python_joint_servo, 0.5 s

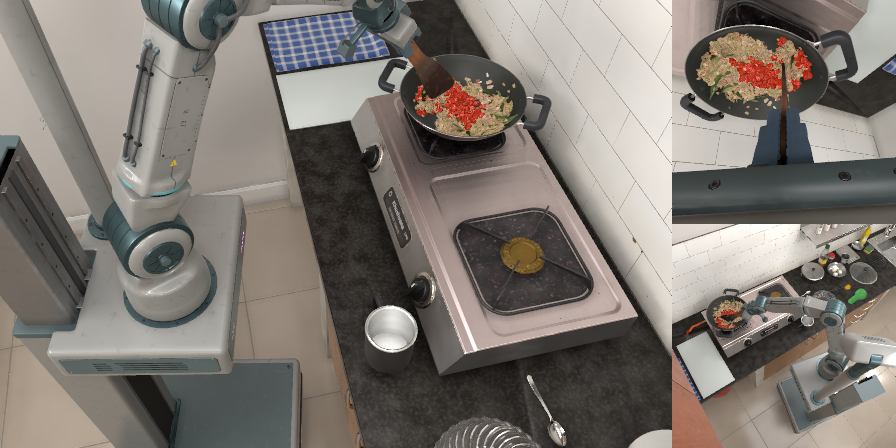R joints -33 18 14 100 -12 30 11, 493 417 359, 41 36 -84, -68 73 -2, 4. Torso joints 594. Base. Camera 353 -588 1100, 0 61 -79, 100 -1 -1
arm.servo_j([-0.576, 0.317, 0.242, 1.744, -0.216, 0.521, 0.183])
arm.gripper.move(0.004)
torso.move(0.594)
base.move(0.000, 0.000, 0.000)

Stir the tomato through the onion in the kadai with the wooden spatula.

arm.servo_j([-0.569, 0.317, 0.247, 1.744, -0.209, 0.521, 0.176])
arm.gripper.move(0.000)
